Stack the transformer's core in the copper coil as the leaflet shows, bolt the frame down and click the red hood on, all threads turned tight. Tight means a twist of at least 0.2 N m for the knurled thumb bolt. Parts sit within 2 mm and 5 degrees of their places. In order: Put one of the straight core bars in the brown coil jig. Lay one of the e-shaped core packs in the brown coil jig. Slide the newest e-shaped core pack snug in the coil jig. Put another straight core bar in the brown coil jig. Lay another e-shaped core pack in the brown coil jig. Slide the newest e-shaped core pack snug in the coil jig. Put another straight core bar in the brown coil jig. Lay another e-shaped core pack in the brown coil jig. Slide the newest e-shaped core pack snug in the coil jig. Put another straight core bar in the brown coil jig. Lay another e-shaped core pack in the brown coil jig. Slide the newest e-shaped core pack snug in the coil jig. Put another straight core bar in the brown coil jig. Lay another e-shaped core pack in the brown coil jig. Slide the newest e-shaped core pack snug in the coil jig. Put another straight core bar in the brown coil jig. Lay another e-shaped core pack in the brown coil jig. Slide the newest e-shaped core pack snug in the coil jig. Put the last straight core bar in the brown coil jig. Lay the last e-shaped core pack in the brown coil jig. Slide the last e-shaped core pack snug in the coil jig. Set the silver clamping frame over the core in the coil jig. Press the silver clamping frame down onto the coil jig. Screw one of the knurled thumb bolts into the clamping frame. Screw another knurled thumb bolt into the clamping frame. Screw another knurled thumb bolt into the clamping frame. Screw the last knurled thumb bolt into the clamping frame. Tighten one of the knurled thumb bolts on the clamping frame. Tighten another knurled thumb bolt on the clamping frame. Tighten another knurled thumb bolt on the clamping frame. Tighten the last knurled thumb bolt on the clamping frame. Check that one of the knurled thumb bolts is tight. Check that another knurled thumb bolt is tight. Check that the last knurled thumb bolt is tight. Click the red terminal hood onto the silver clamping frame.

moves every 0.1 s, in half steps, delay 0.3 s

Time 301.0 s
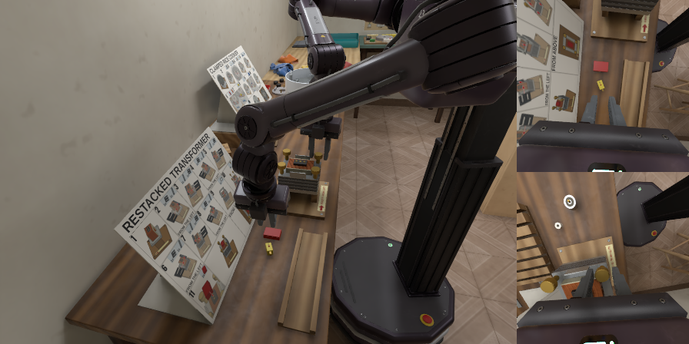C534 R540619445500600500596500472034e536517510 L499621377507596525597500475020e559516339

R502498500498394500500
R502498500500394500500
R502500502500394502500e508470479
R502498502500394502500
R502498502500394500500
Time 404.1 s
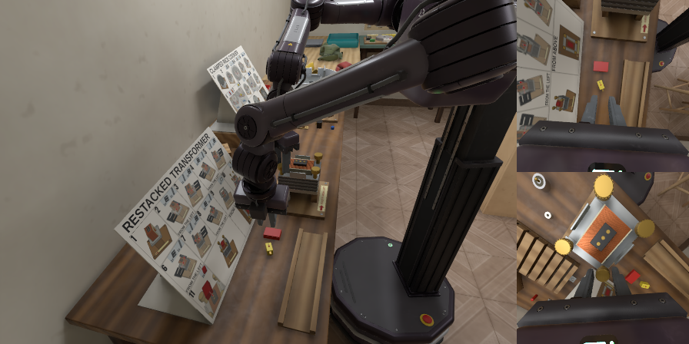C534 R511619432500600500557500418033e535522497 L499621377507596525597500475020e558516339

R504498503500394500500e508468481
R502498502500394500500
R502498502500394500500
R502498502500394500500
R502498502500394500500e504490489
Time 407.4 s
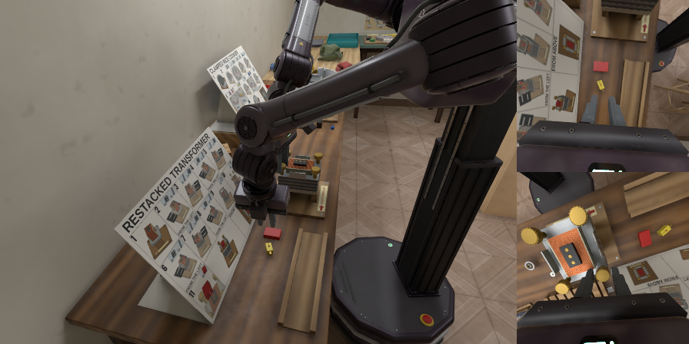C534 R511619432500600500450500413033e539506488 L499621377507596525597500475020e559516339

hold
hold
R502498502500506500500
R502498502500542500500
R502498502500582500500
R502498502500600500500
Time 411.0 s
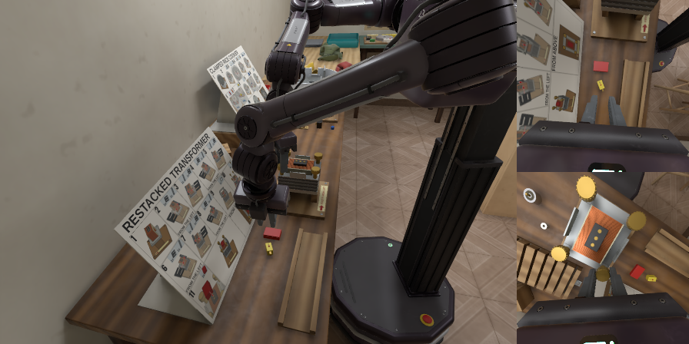C534 R511619432500600500533500406024e535525498 L499621377507596525597500475020e559516339

hold
R504500503500502500510
hold
hold
hold
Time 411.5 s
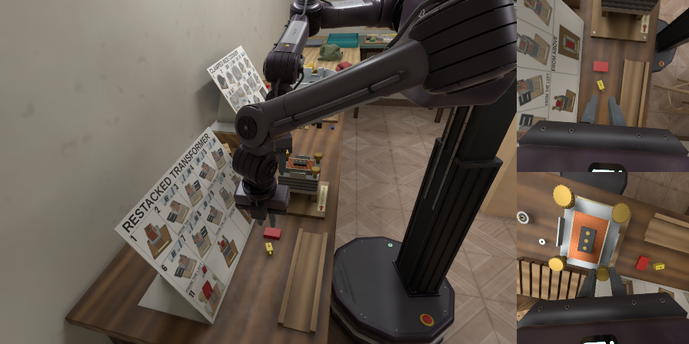C534 R511619432500600500508500400023e535527498 L499621377507596525597500475020e559516339

hold
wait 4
R504498501
hold
hold
hold
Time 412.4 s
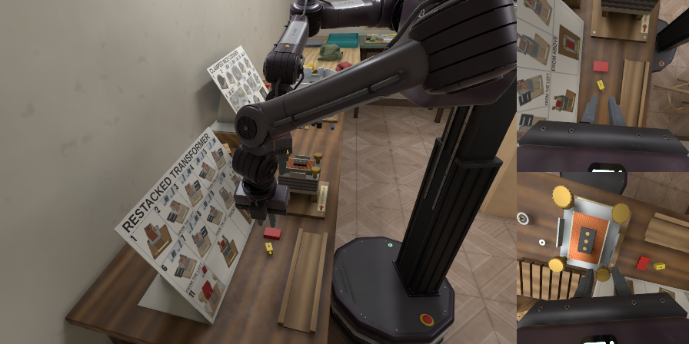C534 R511619432500600500508500400034e535527498 L499621377507596525597500475020e559516339

R502482502500456502500
R504468503500410502500e503440494
R511462506500396500500e506430491
R520466512500396500500e507444497
R537480519500396500500e506458513
R552494526500394500500e504474521
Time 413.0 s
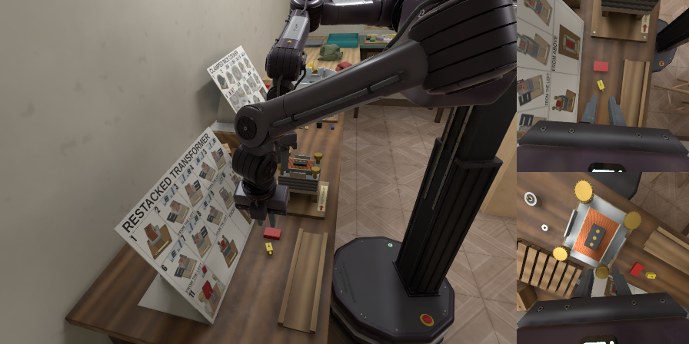C534 R511616432499600500540500408034e535521497 L499621377507596525597500475020e559516339

R560500527500394500500e504478521
R560502527500396500500e507472520
R560502525500396500500e508470512
R560500525500396500500e509470508
R560500525500396500500e511466506
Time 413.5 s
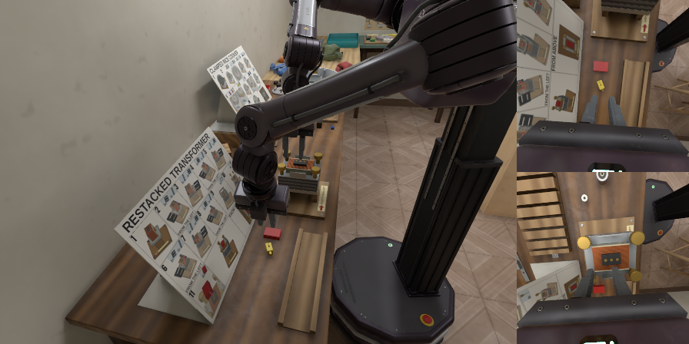C534 R522612437499600500599500485034e537509502 L499621377507596525597500475020e558516339

R556504525500396500500
R541514520500394500500
R524522513500394500500
R511528506500396500500e503492470
R504528501500404500500e504490466
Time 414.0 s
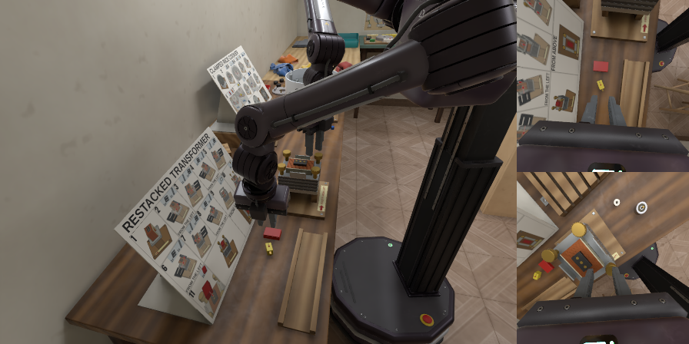C534 R538613443500600500566501575034e540500505 L500621377507596525597500475020e559516339

R502516500500440500500
R502504502500478500500
hold
hold
R502498502500502500466
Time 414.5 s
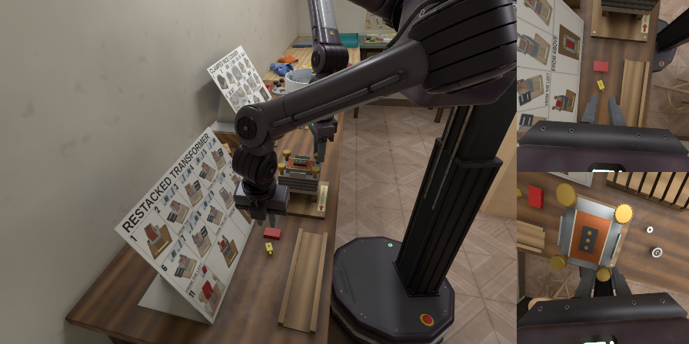C534 R541619444500600500486500599034e541497499 L499621377507596525597500475020e558516339

hold
hold
R504500501
hold
hold
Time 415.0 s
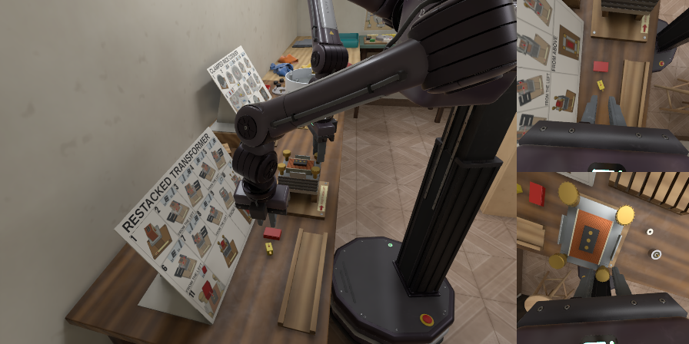C534 R540619445500600500485500599031e541497499 L499621377507597525597500475020e558516339

R504500501500508502500
R504500501500546502500
R504500501498588500500
R502500500498608500500e487532524
R500500502500612500500
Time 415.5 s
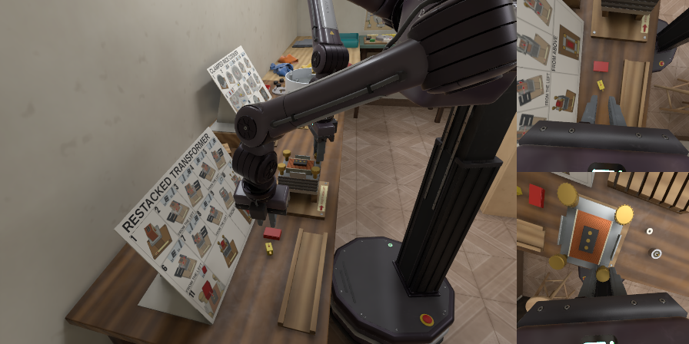C534 R541619445499600500491500600024e541497499 L499621377507596525597500475020e558516339

R500500502500612500500
R502500502498612500500e490534521
R502500502498612500500
R504500503500610500500
R504500503500612500500e496532513
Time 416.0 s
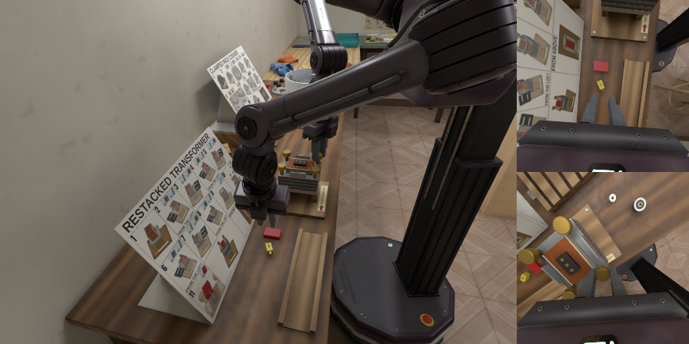C534 R541619445500600500579500561024e538506505 L499621377507596525597500475020e559516339

R504500503500610498500
R504498503500610498500
R504498503500606500500e496528509
R504500503500586500500
R504500501500560500500
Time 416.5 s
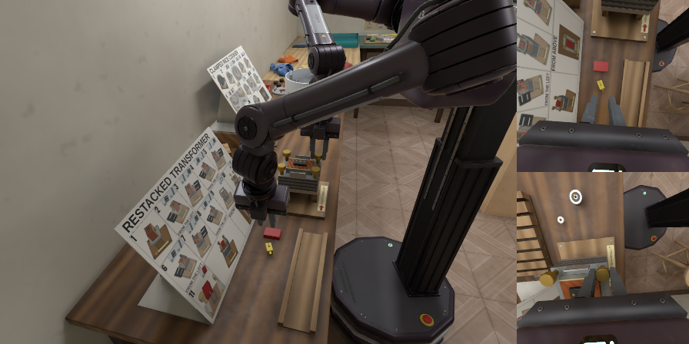C534 R540619445500600500593500463025e536514510 L499621377507596525597500475020e559516339

R504500501500538500500
R502500500498522500500
R502500500498512500500
hold
hold
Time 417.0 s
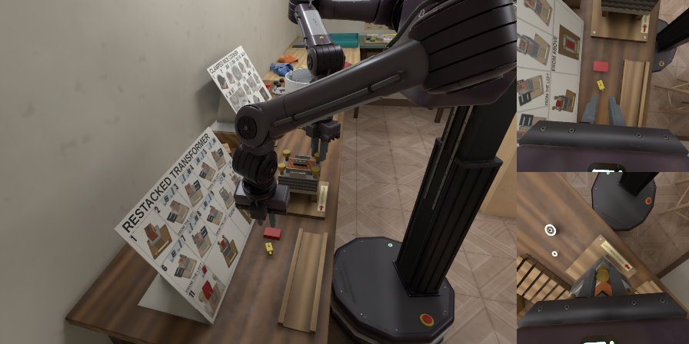C534 R540619445500600500555500417024e535520511 L499621377507597525597500475020e559516339

R504500501500500500510
hold
hold
hold
hold
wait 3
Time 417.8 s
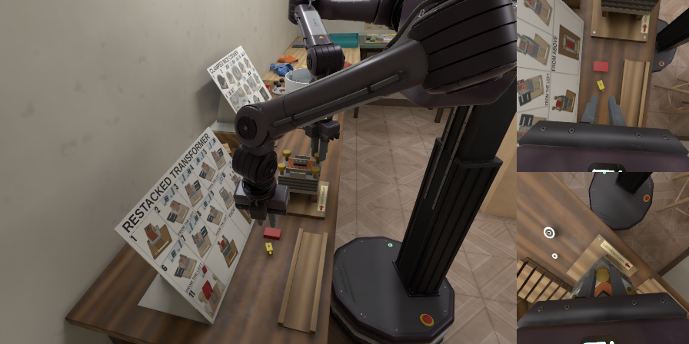C534 R541619445500600500553500415032e535520512 L499621377507597525597500474020e558516339

hold
R502498502
R501498504
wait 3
R502484500500462500500e501476494
R500468502500422500500e505456497
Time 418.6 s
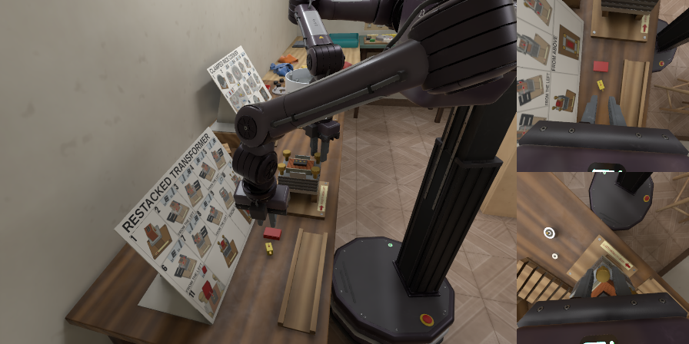C534 R541619445500600500553500415033e535520512 L499621377507596525597500475020e558516339

R493464503500408500500e506456499
R484468507500408500500e508462501
R465480514500408500500e508466503
R448496517500408500500e507470505
R442502518500408500500
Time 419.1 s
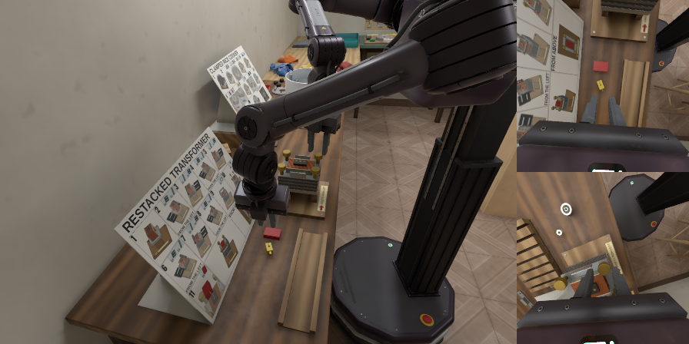C534 R539613445500600500590500456033e536513512 L500621377507596525597500475020e558516339

R442500518500408500500
R441500520500408502500
R446504519500408502500e505478485
R461512513500406502500e504480476
R478522508500406500500e501490474
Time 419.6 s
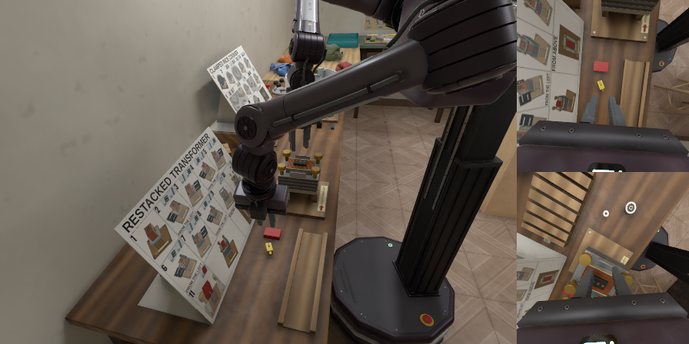C534 R524612449500600500591500541033e538505512 L499621377507596525597500475020e558516339

R491528504500408500500e495508481
R500528502500414502500e494516489
R504518503500448502500
R504504503498482500500
R502498502
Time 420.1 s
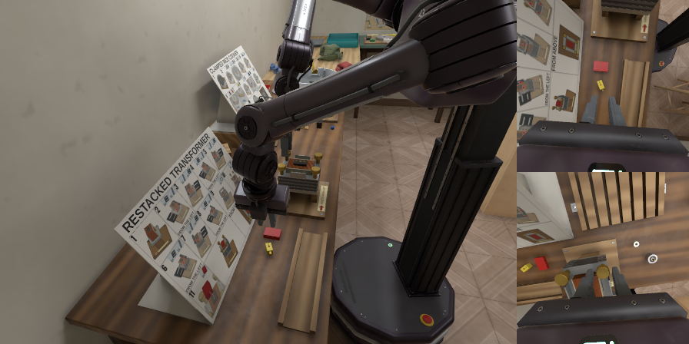C534 R516618451500600500527500596033e539502507 L499621377507596525597500475020e559516339

hold
R502498502500500500467
hold
hold
hold
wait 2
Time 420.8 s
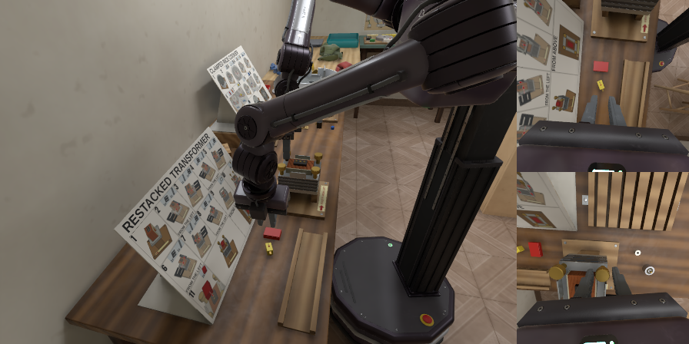C534 R516619451500600500511500599033e539503507 L499621377507596525597500475020e559516339

R504498503500508502500
R504498503502546500500
R504498503500588500500
R502500502500608500500e492532521
R502500502500612500500
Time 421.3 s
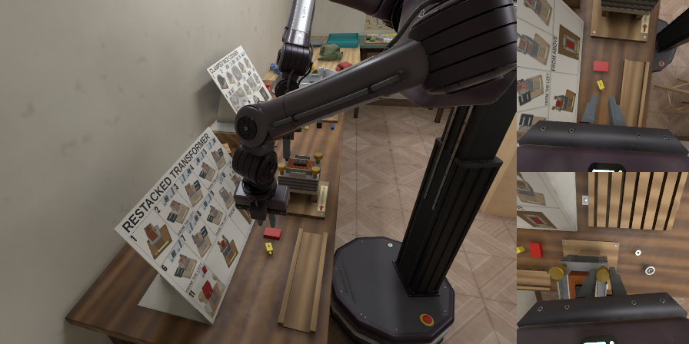C534 R516619451500600499513501599024e538503507 L499621377507596525597500475020e559516339

R504500503500612500500
R502500502500610500500e495532515
R502500502500610500500
R504500503500612500500
R502500502498612500500e498530512
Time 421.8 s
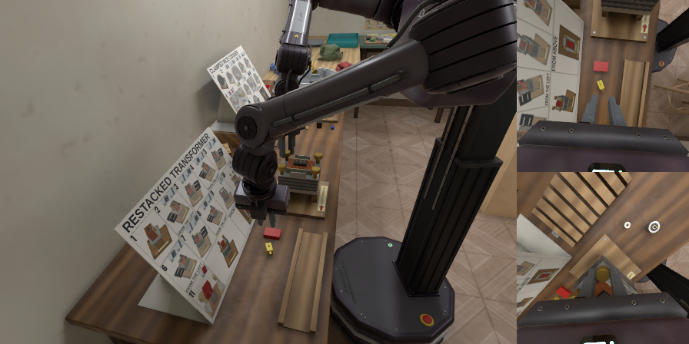C534 R516619451500600500588500548024e537512513 L499621377507596525597500475020e559516339

R502500500498610500500
R502500500500610500500
R502500502500608500500
R502500502500586500500e499522504
R502500502500558500500
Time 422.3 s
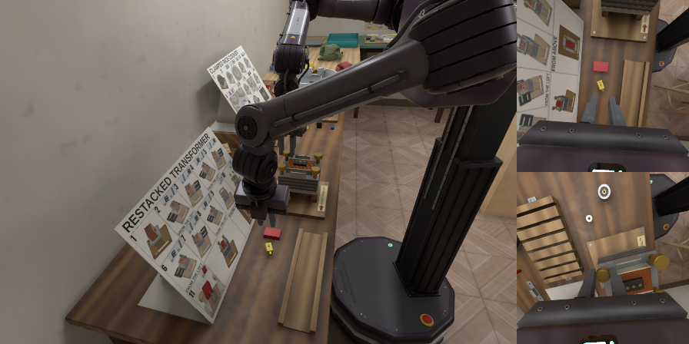C534 R516619451500600500586500449024e536519516 L500621377507596525597500475020e559516339

R502498502500538500500
R502498502500524500500
R502498502500512500500
hold
hold
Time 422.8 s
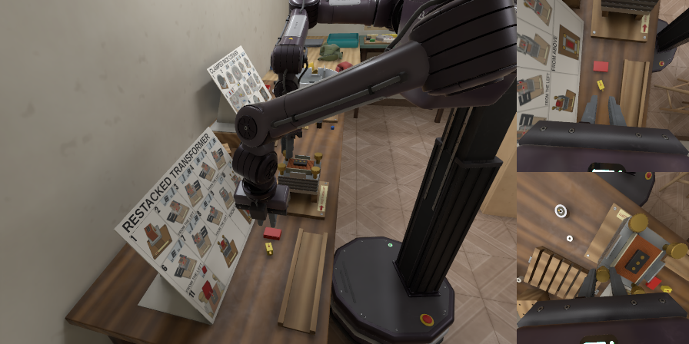C534 R516619451500600500534500406024e536525518 L499621377507596525597500475020e559516339

R502498502500502500510
hold
hold
hold
hold
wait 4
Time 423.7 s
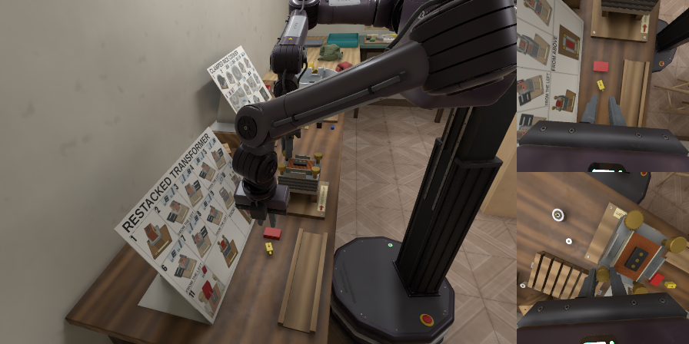C534 R516619451500600500529500404024e536525518 L499621377507596525597500475020e559516339

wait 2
R504484503498458500500e500460488
R504470501500416500500e502434488
R507462495500402502500e503446482
R515468486500400500500e503462482
R524480470500400500500e500470465
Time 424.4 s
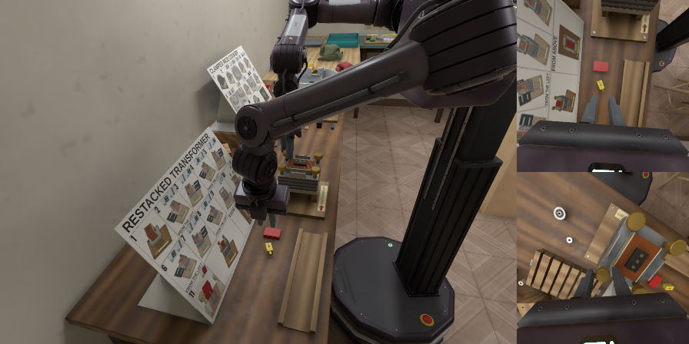C534 R516618451500600500540500409034e536522517 L499621377507596525597500475020e559516339

R534494457500402500500e498478453
R539500452500402500500e498486453
R540500450500400500500e499494449
R540500450500400500500e502490447
R538500450500402500500e506482444
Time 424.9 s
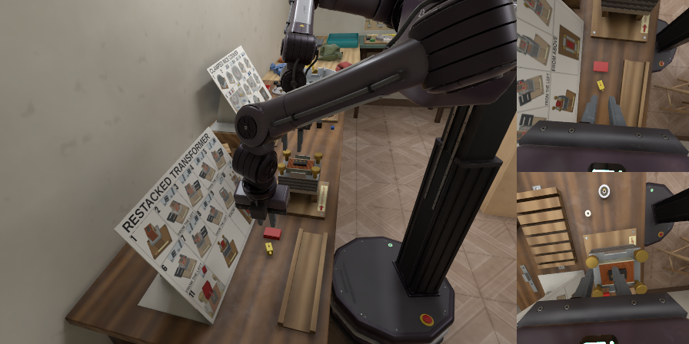C534 R521612445500600500598500479034e537510510 L499621377507597525597500475020e559516339

R537502452500402502500e509482441
R537504454498402500500e512480443
R528512467498400500500
R517522483500400500500
R507528493500402500500
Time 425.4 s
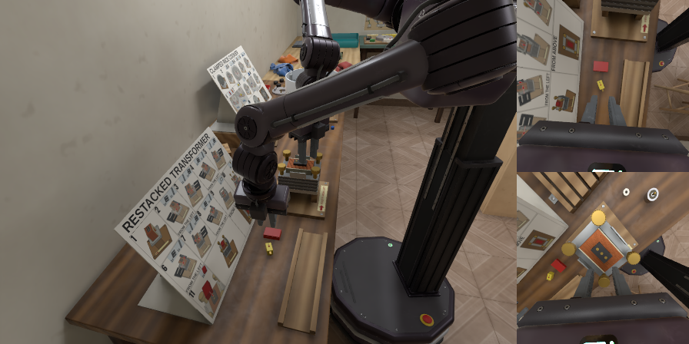C534 R531612431500600500574500568034e538506495 L499621377507596525597500474020e559516339

R504528501500408500500e501508482
R501516504498444502500e496512497
R502504502498482502500e498506502
hold
R504498503500500500500
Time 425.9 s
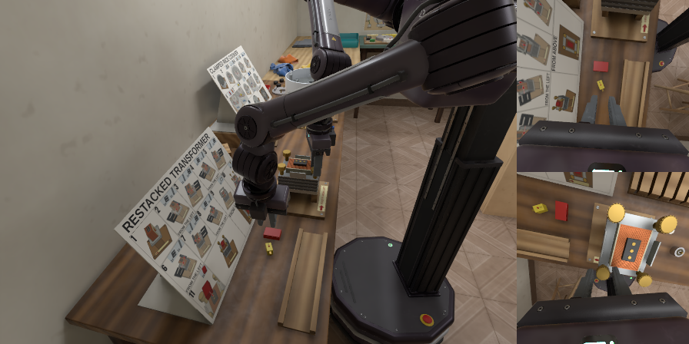C534 R535619425500600501490499599034e541504485 L499621377507596525597500475020e558516339

hold
R502498502500500500466
hold
hold
hold
hold
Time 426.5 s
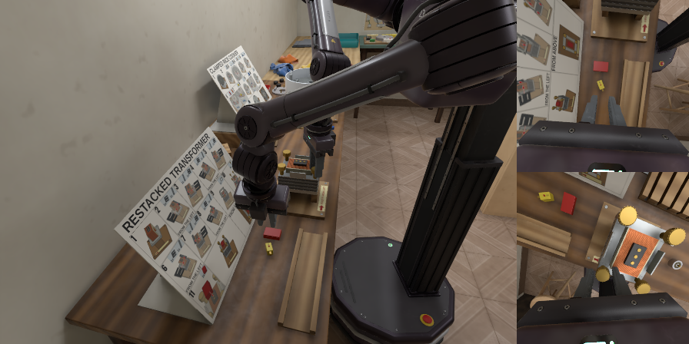C534 R535619425500600500481500598034e540504486 L499621377507596525597500475020e558516339

hold
R502500502500508500500
R502500502500546500500
R502500502500588500500
R502498502500608500500
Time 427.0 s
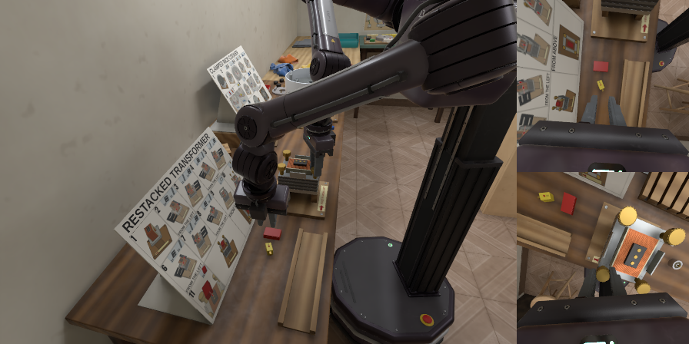C534 R535619425500600500482500598024e540504486 L499621377507596525597500475020e558516339

R502498502500612500500e489536514
R502500502500610500500
R504500503500610500500
R502500500500612500500
R502500502500612500500e494534509
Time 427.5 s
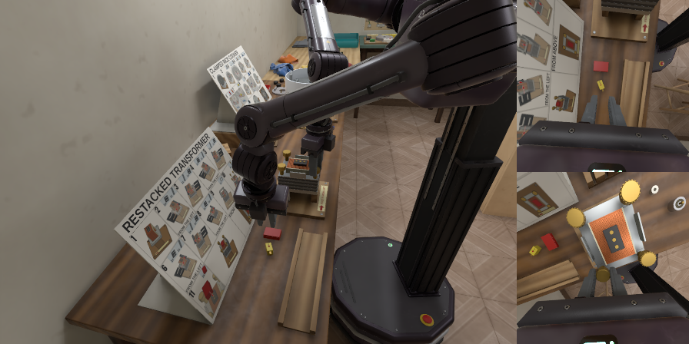C534 R535619426500600500562500578024e538512490 L499621377507597525597500474020e558516339

R502500502500612500500e497526506
R504500501498610500500e500508500
R502500500500610500500e498506502
R502498502500606500500e501502496
R502498502500586500500
